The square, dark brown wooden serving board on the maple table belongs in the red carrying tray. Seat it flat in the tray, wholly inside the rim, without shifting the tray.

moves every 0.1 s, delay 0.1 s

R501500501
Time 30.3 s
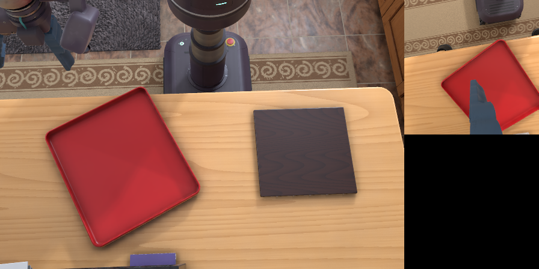C572 R427679346500600499600500503116e453574392

R508503501499498501500
R517507499498496502492
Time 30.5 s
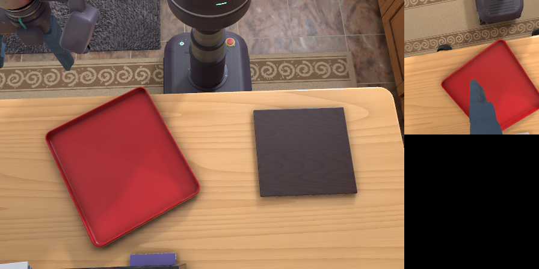C572 R428680346499600499600501504116e454574392

R529512497496493504500
R538516493494490506488
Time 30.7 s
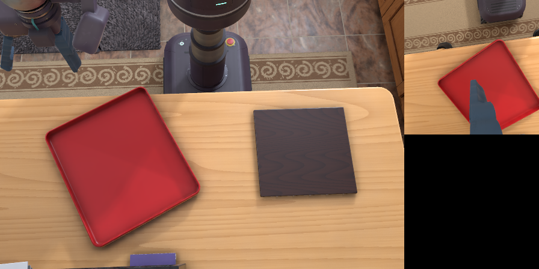C572 R434682345497600497600504509108e458573392

R546518492493488507500
R549519492493488506494
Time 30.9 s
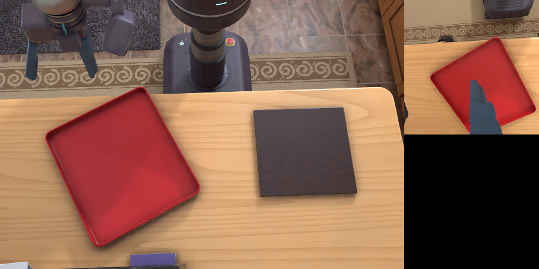C572 R443686343491599492598511517102e467572393

R551521492493487506500
R550520491493487506494
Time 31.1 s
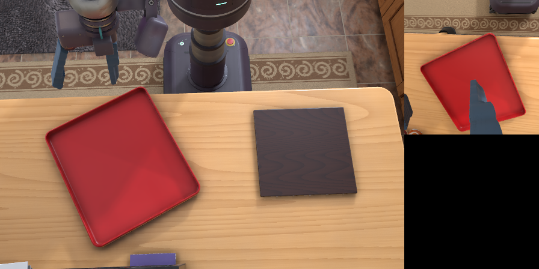C572 R454691341486598486595517526096e477573392

R550519491492487506500
R550520491492487506495
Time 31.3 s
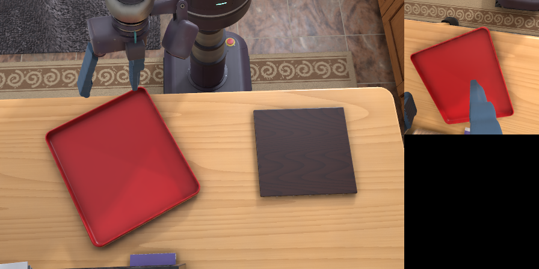C572 R464695338482596479591524534090e488574390

R550520493493487505500
R550520492493487505494
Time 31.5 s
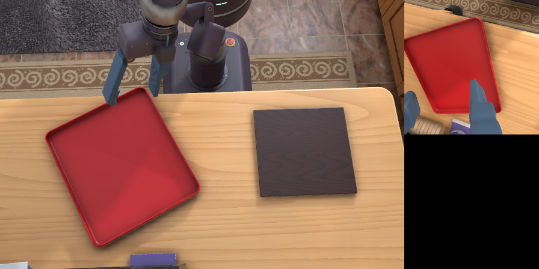C572 R475699337479594473586531541085e501577389

R550520491493486506500
R551521491493486506494
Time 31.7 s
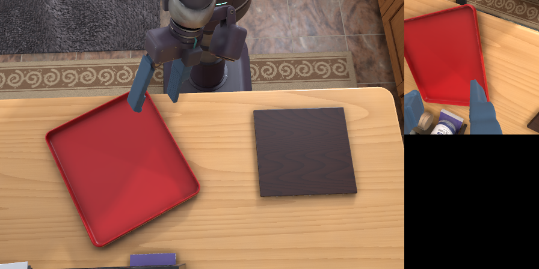C572 R486703334477591466579538548079e515582389

R550520491494487505500
R550520491494487505494
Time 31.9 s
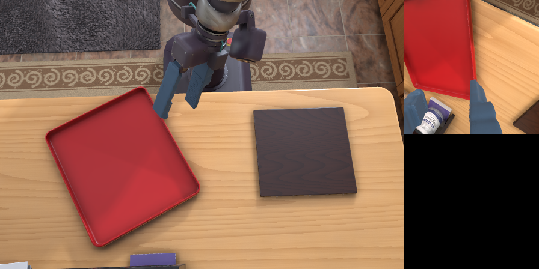C572 R496708332476588460573544553073e529588389

R551520490493486506500
R551520491493486507494
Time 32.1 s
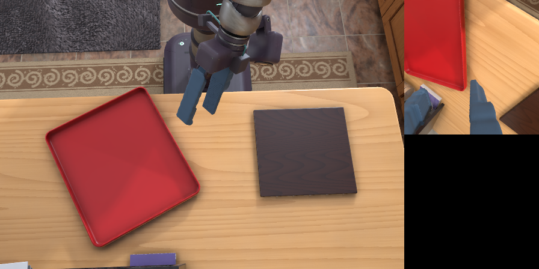C572 R507712330475585453565550557067e544595392

R551520491493486506500
R551519490493486506494
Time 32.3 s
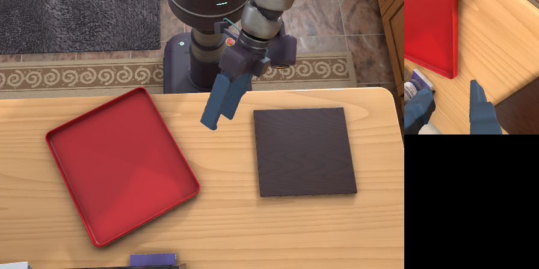C572 R518716328476581447556557561061e558605397

R550519490493487506500
R551519490493487507494
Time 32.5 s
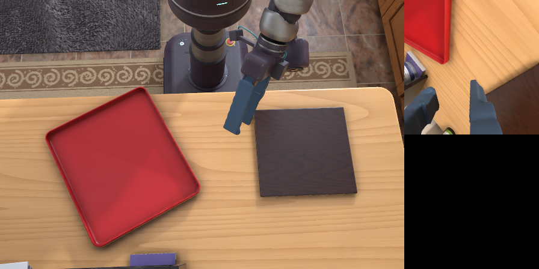C572 R529720326477577441547562563055e569615403

R550520491493486507500
R549518491493486506497
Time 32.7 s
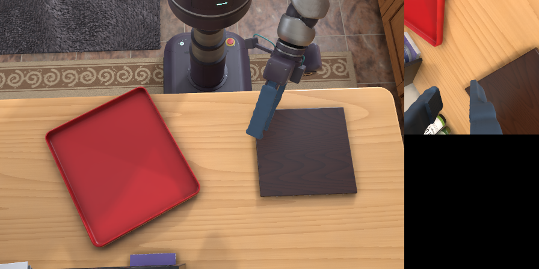C572 R540725324478572435536568563049e577627411

R541516493494488505500e516533524
R529512496496491503500
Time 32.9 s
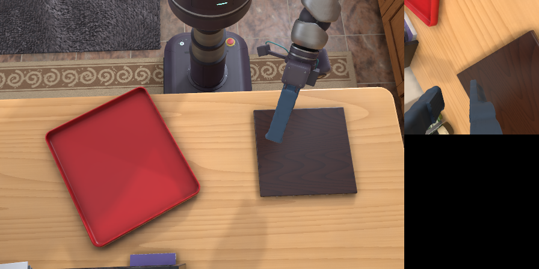C572 R551729323482569430528572564046e581635418

R516505493497495503500
R514506494498495502500
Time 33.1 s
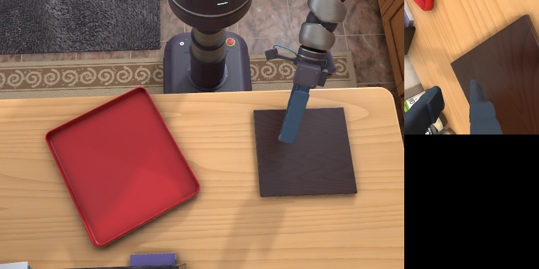C572 R554731322482567428525574563046e582638418

R517507496497493503500
R520508495496491505500
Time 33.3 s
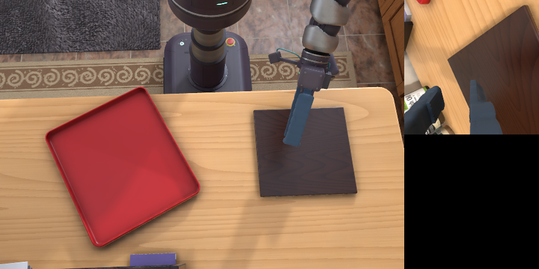C572 R557733321484566427522575563046e583640419

R524510494495490506500
R522509495495491505500e509506491
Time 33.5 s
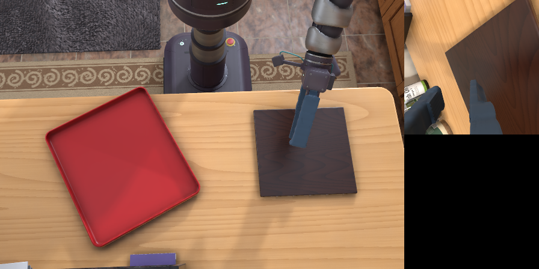C572 R562734320486562423512578561046e584642418

R514511499498496501500e506503490
R508505500499497500500e502503497
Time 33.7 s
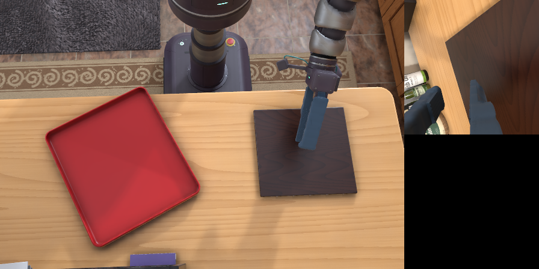C572 R565737319487561421509580560046e586643415

R503502500
R500501501
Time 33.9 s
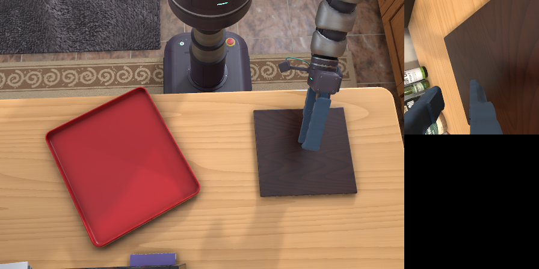C572 R566737319488560421508580560046e586643415

hold
hold
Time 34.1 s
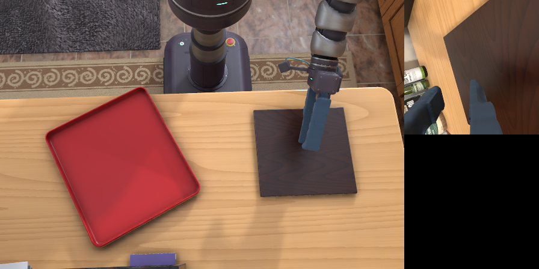C572 R566737319488560421508580560046e586643415

hold
hold
hold
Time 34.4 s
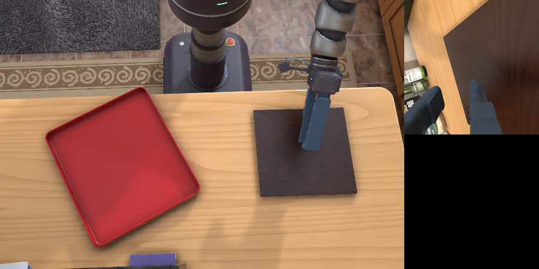C572 R566737319489560421508580560046e586643415

R498501502
hold
R499500501
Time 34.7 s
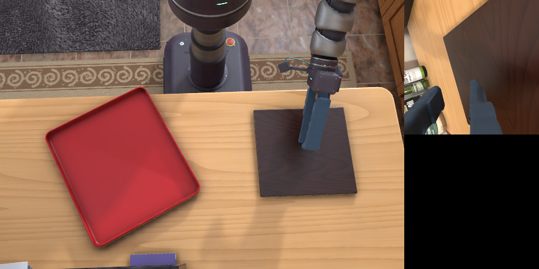C572 R566737319489561421508580560046e586644416

hold
hold
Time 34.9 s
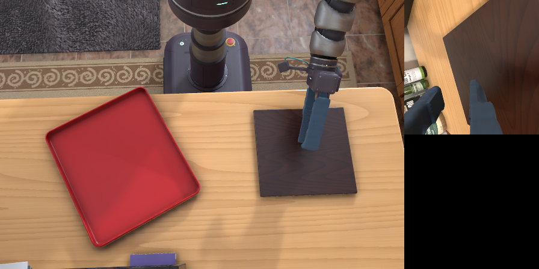C572 R566737319489561421508580560046e586644416

R500503501
R501510500
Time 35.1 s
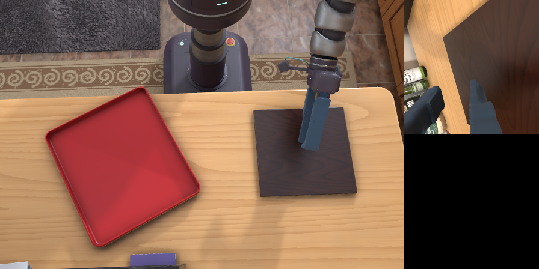C572 R566737319489560421508580560046e586644415

R501514500
R501512501
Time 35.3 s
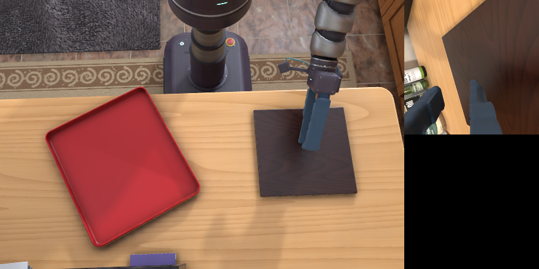C572 R566740319488560421509580560046e586645412

R500506500
R499504500
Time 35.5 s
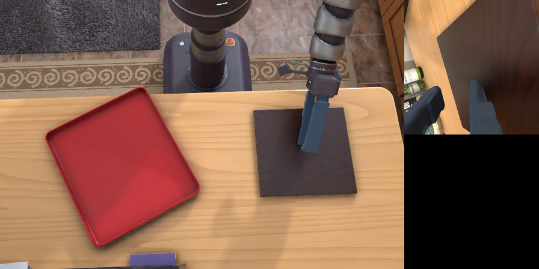C572 R567742319488560421509580560046e587646411

R499504503
R501505510
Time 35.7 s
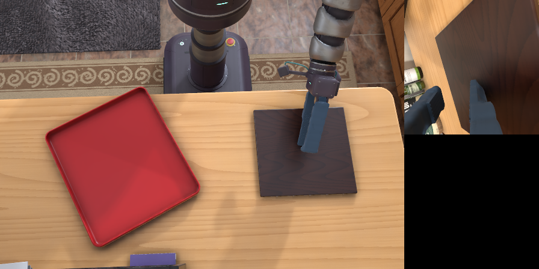C572 R567742319488560421509580560046e587647411

R503506518
R504506527
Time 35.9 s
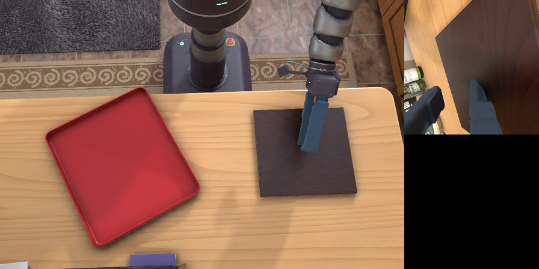C572 R567742321489560421509580559046e588647415

R505505531
R506505535501500500500
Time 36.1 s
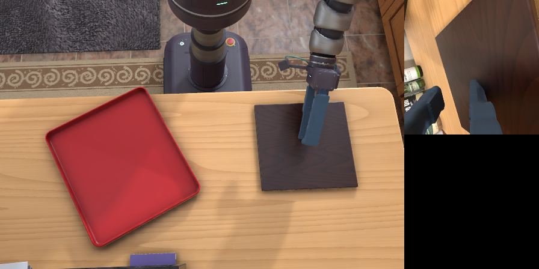C572 R568742327489559420509580559046e590649423

R506505534
R505506534
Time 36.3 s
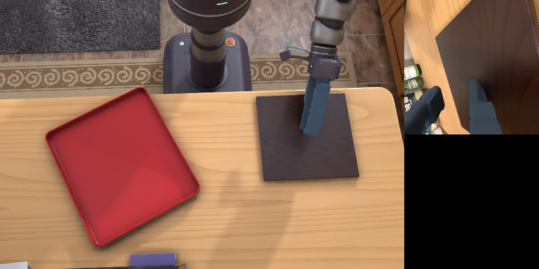C572 R570743334489559420508581559046e592650431

R505506534
R505506533
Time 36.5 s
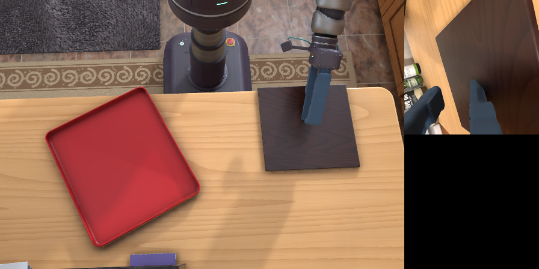C572 R571743341489559420508581558046e593650438

R504506530
R502506524
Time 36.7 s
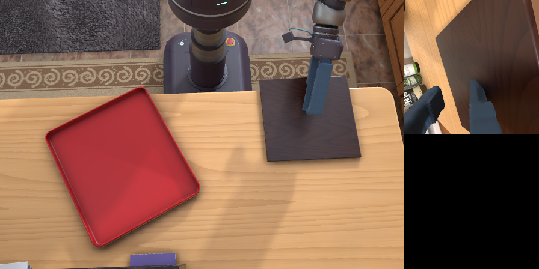C572 R573743347489559420509581558046e595650444

R501506516
R499506509
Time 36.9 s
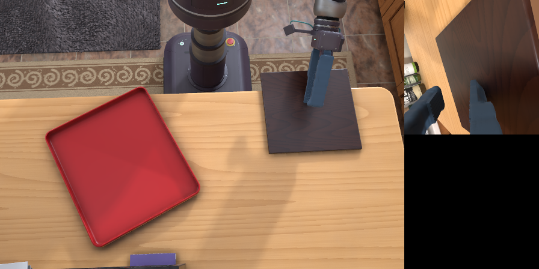C572 R573743351489559420509581558046e596650446

hold
hold
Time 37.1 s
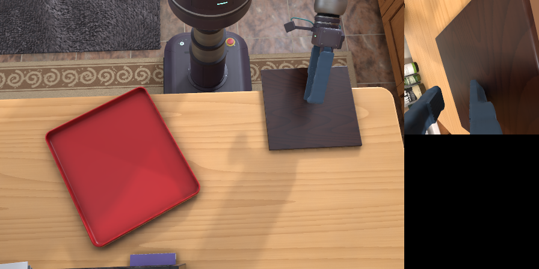C572 R574743352489559420509581558046e596650447

R499499503
R499493504501500500500
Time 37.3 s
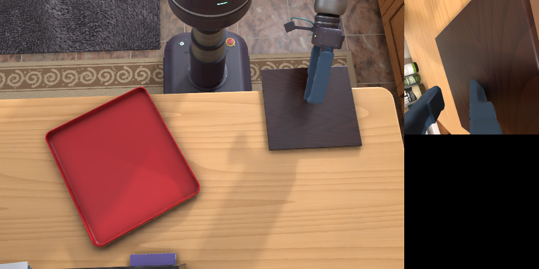C572 R573743352489559420509580559046e596649447

R498489510497500500500
R497490520494500501500
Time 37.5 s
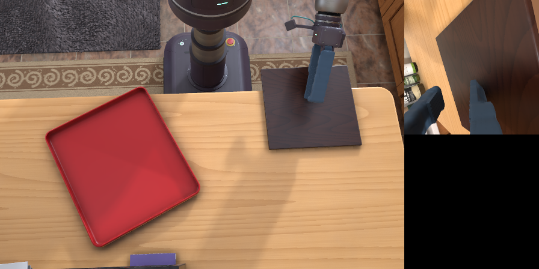C572 R574740353489559420509580559046e595648450

R498494533489500502500e507514541
R496497542484500503500
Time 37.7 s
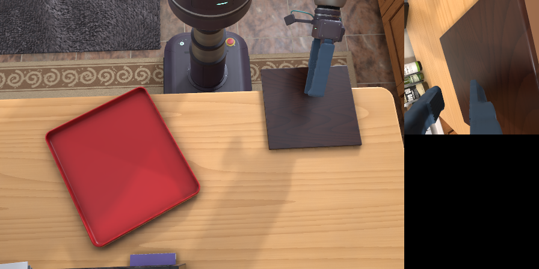C572 R574738358489555417508583554046e596651459

R493500548482500503500
R493502547482501503500
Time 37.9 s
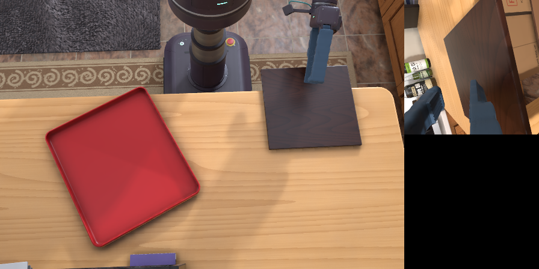C572 R573738368489544411506590544046e599658470

R494507541481501503500
R493512532482500503500
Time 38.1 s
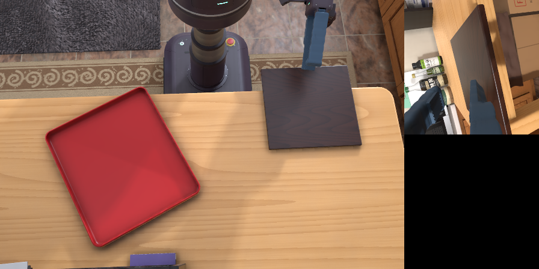C572 R572739378488532406505595531046e601668478

R496519518483499503500
R497525507485499502500
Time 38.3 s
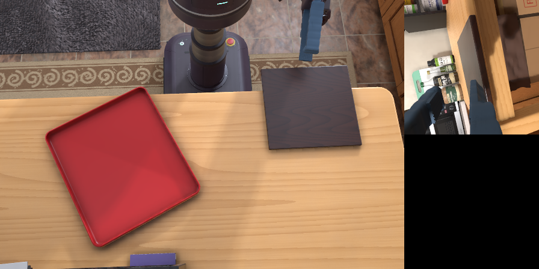C572 R571741384487518403503598518046e601681482

R497525497488499502500
R498520490491499501495
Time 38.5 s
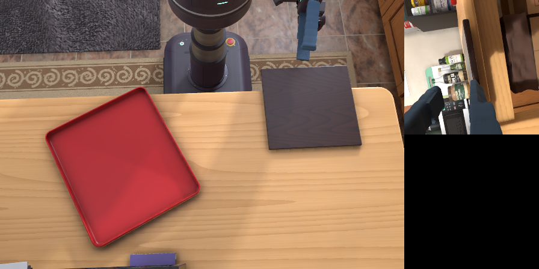C572 R571747384486507401501600507046e601694481

R499511481495499501500
R500505474499498500488
